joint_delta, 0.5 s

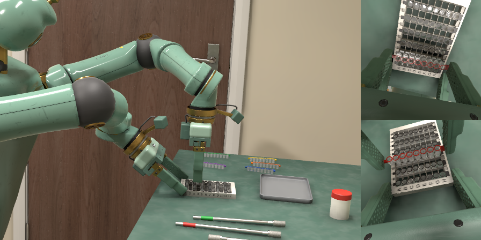R joints 127 -19 -107 92 -157 97 81, 549 183 18, 77 14 -62, 18 -98 0, 85. L joints -39 144 64 98 141 -96 -86, 584 191 48, 0 0 -100, 19 -98 0, 79. Torso joints 105. Camera 813 -1083 441, -21 96 -21, 97 22 5

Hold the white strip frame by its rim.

R500500500500500500500491 L496497501500496505496492
